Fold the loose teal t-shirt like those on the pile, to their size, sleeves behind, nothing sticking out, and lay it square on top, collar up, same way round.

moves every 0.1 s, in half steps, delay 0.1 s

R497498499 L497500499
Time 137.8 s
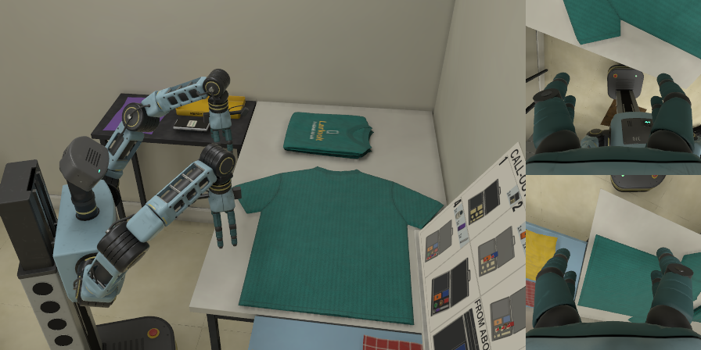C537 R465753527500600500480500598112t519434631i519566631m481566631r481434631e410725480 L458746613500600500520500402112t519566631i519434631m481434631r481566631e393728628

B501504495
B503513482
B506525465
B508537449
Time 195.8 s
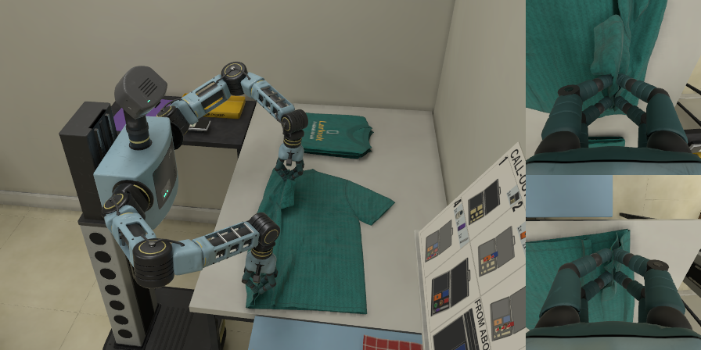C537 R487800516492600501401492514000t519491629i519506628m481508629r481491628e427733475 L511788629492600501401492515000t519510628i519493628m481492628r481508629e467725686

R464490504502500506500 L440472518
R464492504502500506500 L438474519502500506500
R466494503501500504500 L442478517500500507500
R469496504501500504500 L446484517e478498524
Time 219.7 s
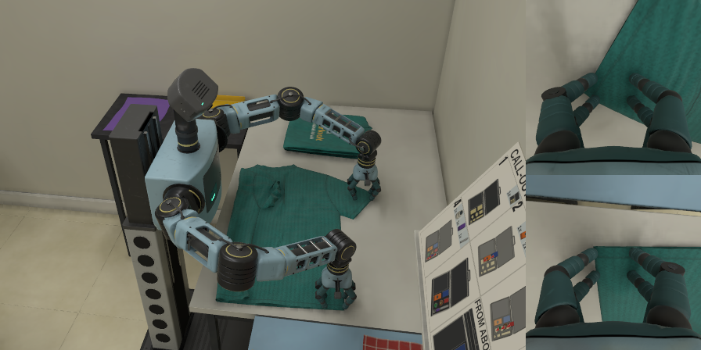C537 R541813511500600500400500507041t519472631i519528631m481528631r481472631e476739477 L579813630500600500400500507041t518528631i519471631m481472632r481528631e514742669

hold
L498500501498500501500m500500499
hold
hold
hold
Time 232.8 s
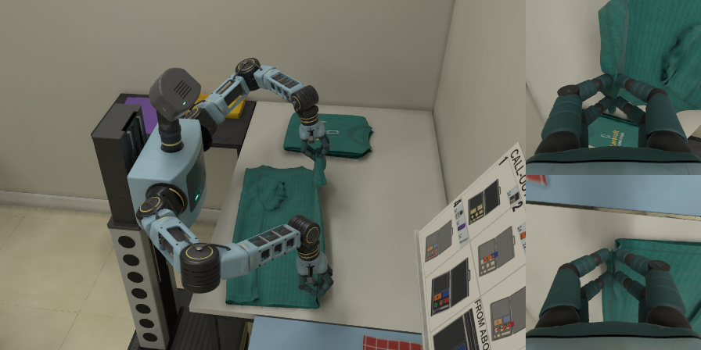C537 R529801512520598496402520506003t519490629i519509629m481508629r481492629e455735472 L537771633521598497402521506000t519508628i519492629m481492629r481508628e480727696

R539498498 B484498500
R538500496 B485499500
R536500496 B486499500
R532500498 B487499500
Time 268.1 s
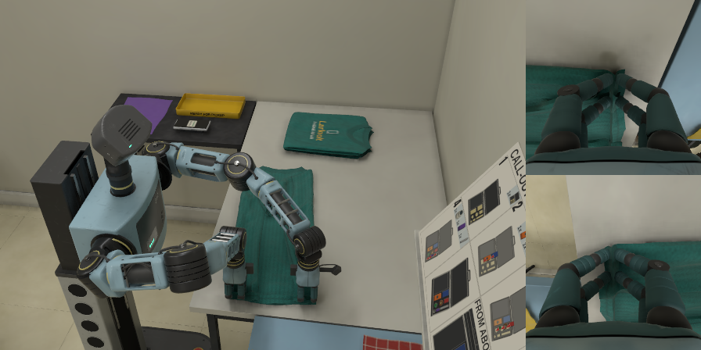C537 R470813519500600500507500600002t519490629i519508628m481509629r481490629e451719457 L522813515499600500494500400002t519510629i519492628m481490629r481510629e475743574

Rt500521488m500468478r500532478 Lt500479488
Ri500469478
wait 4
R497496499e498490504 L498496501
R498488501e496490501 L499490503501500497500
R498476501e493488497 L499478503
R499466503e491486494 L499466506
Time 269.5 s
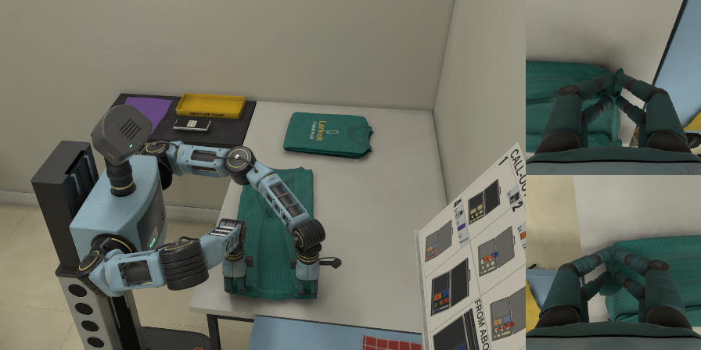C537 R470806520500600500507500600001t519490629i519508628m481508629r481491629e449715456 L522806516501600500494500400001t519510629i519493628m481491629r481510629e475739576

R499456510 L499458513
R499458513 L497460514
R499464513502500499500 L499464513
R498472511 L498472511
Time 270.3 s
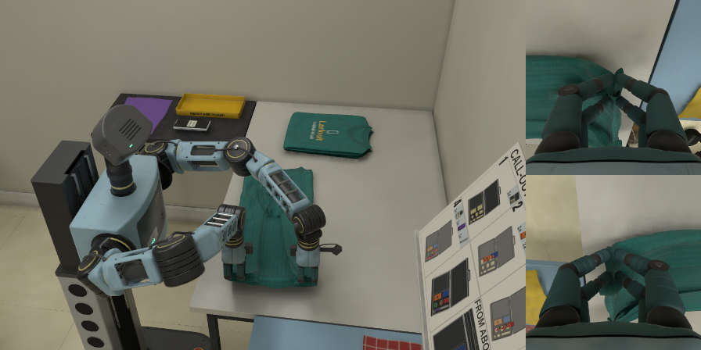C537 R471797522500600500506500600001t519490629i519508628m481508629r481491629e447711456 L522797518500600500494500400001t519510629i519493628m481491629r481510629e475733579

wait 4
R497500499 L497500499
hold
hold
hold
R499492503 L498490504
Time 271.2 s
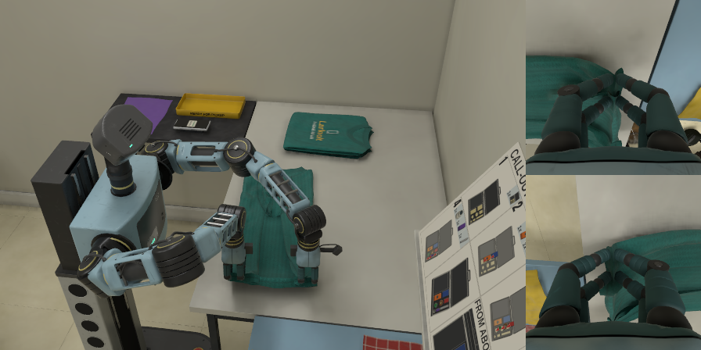C537 R471797522500600500506500600001t519490629i519508628m481508629r481491629e447711456 L522797518500600500494500400001t519510629i519493628m481491629r481510629e475733579

R499482506 L497480507
R501466512 L498464511
R499454517 L497452517
R500446522 L498444523
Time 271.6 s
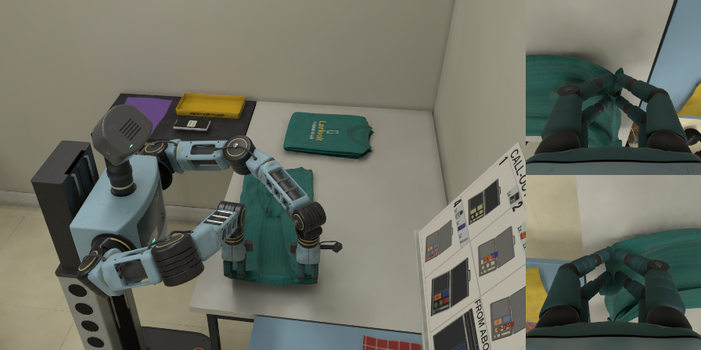C537 R471793523500600500506500600001t519490629i519508628m481508629r481491629e446711456 L522794519501600500494500400001t519510629i519493628m481491629r481510629e475732580

R499442524 L498442526
R499442527 L498444526500502500500
R499444527 L499444527
R500446529498498501500 L500444529
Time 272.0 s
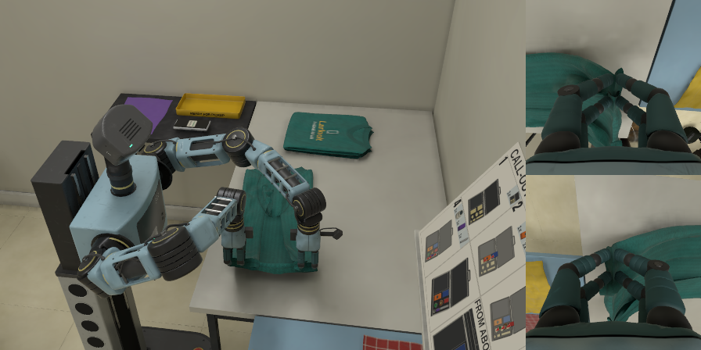C537 R471786526500600500506500600001t519490629i519508628m481508629r481491629e445708458 L522786522501600500494500400001t519510629i519493628m481491629r481510629e475728583

R499446532 L499444532
R500446533 L499446534
R499450534500500500500 L500448536
R498458530 L499458532
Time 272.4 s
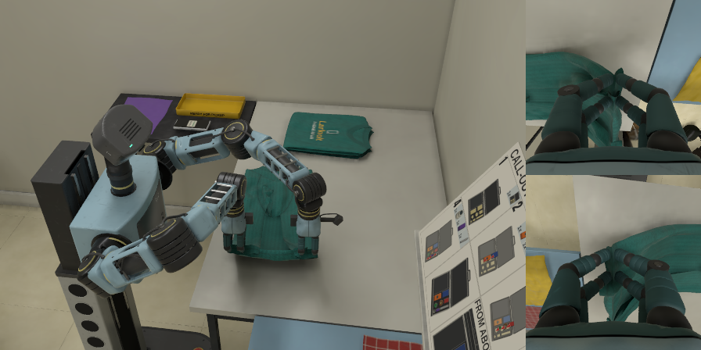C537 R471776532500600500506500600001t519490629i519508628m481508629r481491629e445706462 L522776528501600500493500400001t519510629i519493628m481491629r481510629e474723587

R498468523 L499466524
R500480514 L497480514
hold
hold
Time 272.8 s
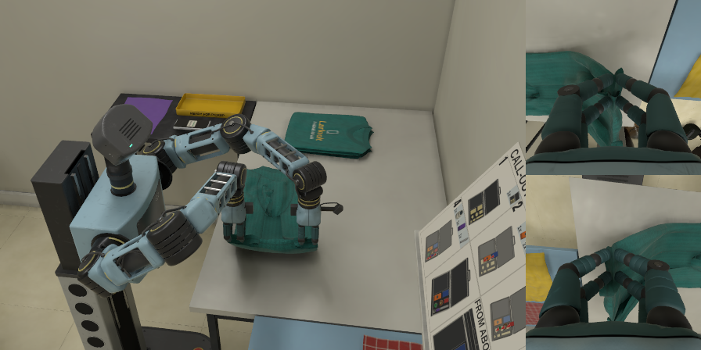C537 R471771535500600500506500600001t519490629i519508628m481508629r481491629e444704465 L522771531501600500493500400001t519510629i519493628m481491629r481510629e474721591

R497498499
hold
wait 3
B500505500
B499512500
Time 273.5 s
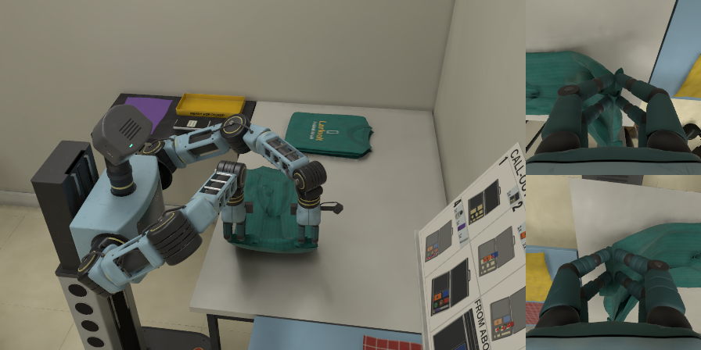C537 R471771535500600500506500600001t519490629i519508628m481508629r481491629e444704465 L522771531501600500493500400001t519510629i519493628m481491629r481510629e474721591

B498521500
B497529501
B497537501
B496544501
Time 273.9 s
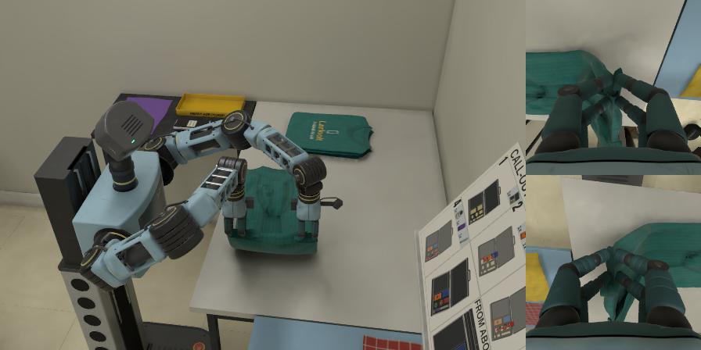C537 R472771540500600500506500600001t519490629i519508628m481508629r481491629e445704473 L523771536501600501493501400001t519510629i519493628m481491629r481510629e474721599

B496551500
B495557501
B495561501
B494565501
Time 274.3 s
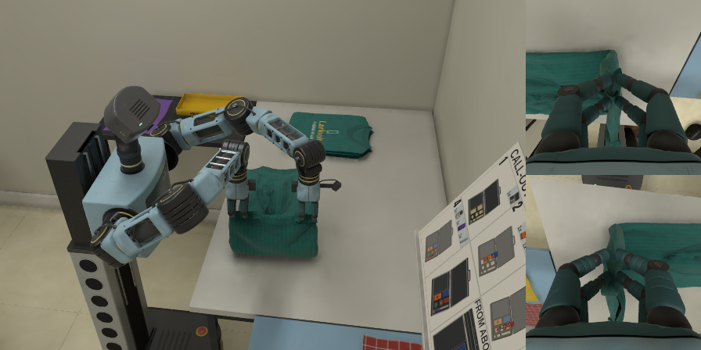C537 R473771563500600500506500600001t519490629i519508628m481508629r481491629e446704493 L524771559501600500493500400001t519510629i519493628m481491629r481510629e475721619

B494569501
B494572501
B494573501
B494573501
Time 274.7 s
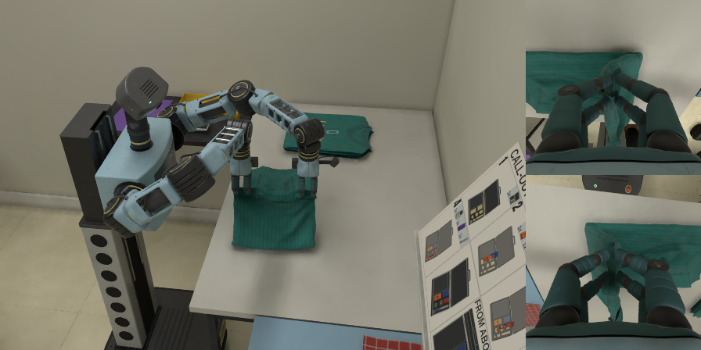C537 R475771591500600500505500600001t519490629i519508628m481508629r481491629e448704521 L526771588501600500494500400001t519510629i519493628m481491629r481510629e477721647

B493573501
B493571501
B494568501
B495565501
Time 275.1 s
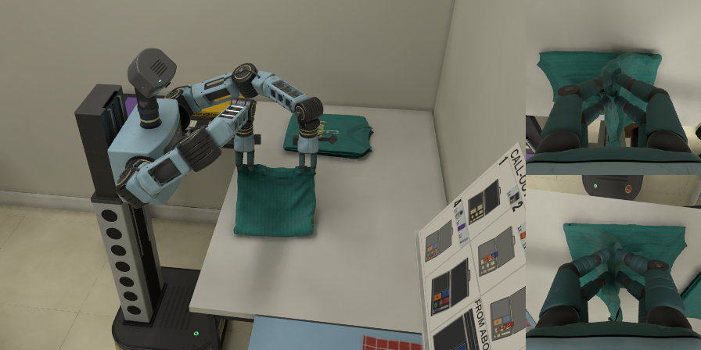C537 R476771622500600500505500600001t519490629i519508628m481508629r481491629e450704551 L527771618500600500494500400001t519510629i519493628m481491629r481510629e478721677

B495561501
B495555501
B496548501
B496542501
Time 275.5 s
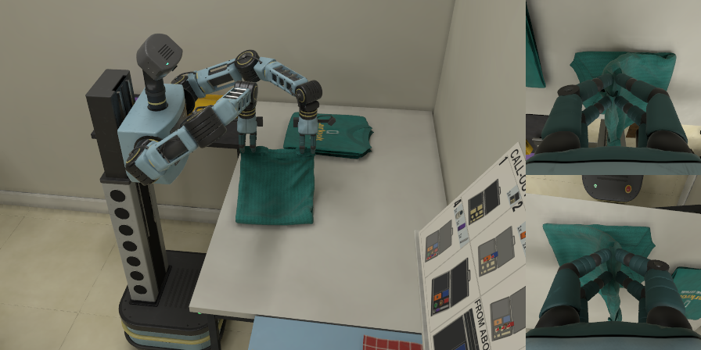C537 R478771648500600500505500600001t519490629i519508628m481508629r481491629e451704576 L529771644500600500494500400001t519510629i519493628m481491629r481510629e479721703

B497535501
B497527500
B499518500
B499510500
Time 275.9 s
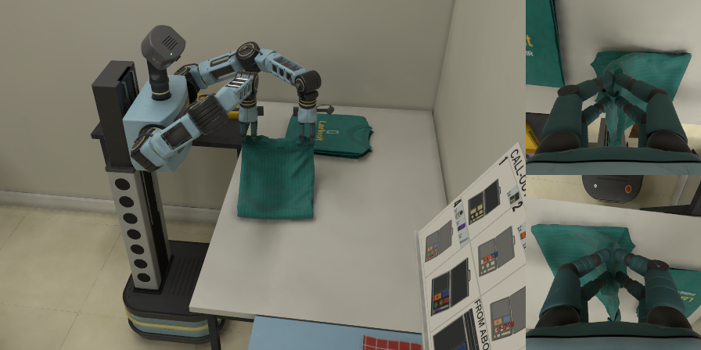C537 R478771662500600500505500600001t519490629i519508628m481508629r481491629e452704591 L529771658501600500494500400001t519510629i519493628m481491629r481510629e480721718

hold
hold
L497498499
hold
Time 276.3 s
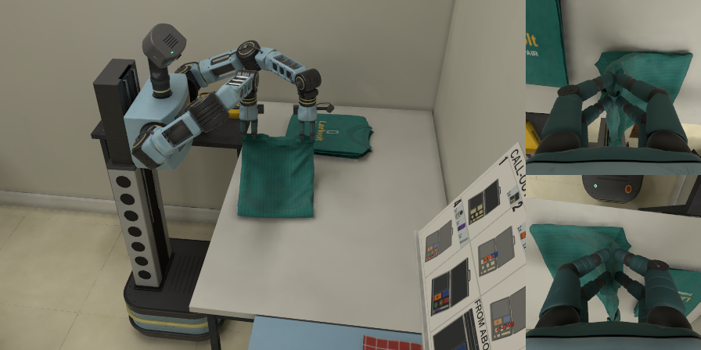C537 R478771665500600500505500600001t519490629i519508628m481508629r481491629e452704594 L529771662501600500494500400001t519510629i519493628m481491629r481510629e480721720

hold
hold
hold
hold
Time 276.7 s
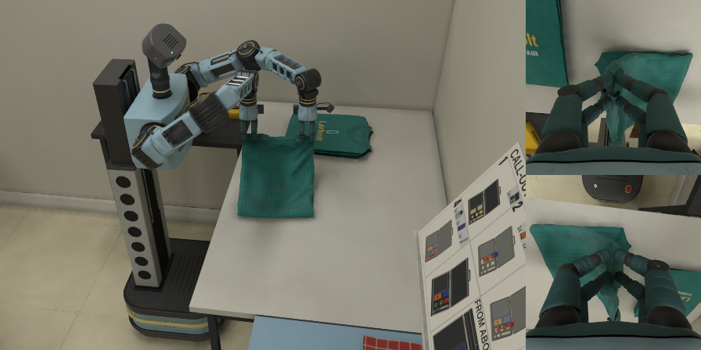C537 R478771665500600500505500600001t519490629i519508628m481508629r481491629e452704594 L530771662501600500494500400001t519510629i519493628m481491629r481510629e480721720

hold
R498504504 L498504504
R500510507 L500510507
R502518513 L502518513
R502526518 L502526518
R503534522 L504536521
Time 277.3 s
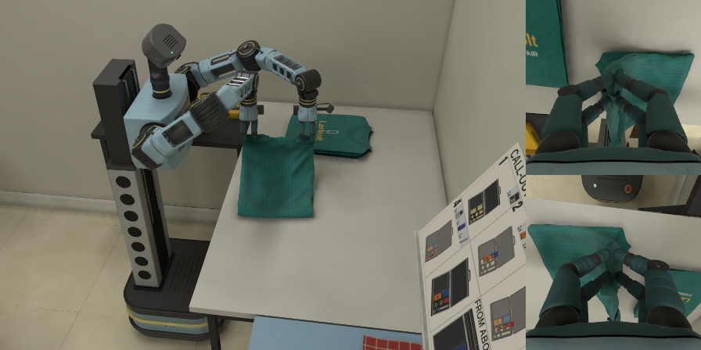C537 R479772666500600500505500600001t519490629i519508628m481508629r481491629e453704595 L530772663501600500495500400001t519510629i519493628m481491629r481510629e480721721

R503542527 L504542524
R504546528 L503546527
R503548527 L502548525
R502548525 L502550525
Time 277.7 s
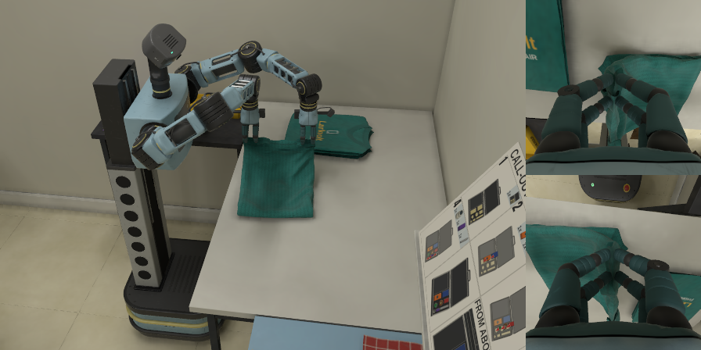C537 R480778670500600500505500600001t519490629i519508628m481508629r481491629e455706599 L531778666501600500494500400001t519510629i519493628m481491629r481510629e481723725

R501550523 L501550523
R501550523 L501550523
R500552522 L498550523
R499552520 L499552520
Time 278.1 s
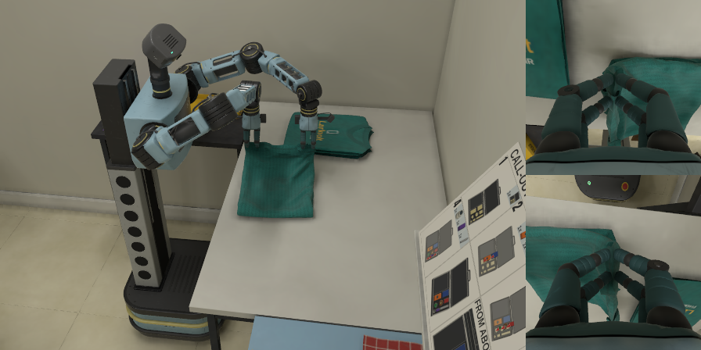C537 R480786674500600500505500600001t519490629i519508628m481508629r481491629e458709604 L531787670501600500494500400001t519510629i519493628m481491629r481510629e482726729

R498552518 L498550518
R498552516 L498552516
R498552516 L498552516
R499554513e507514529 L498554516
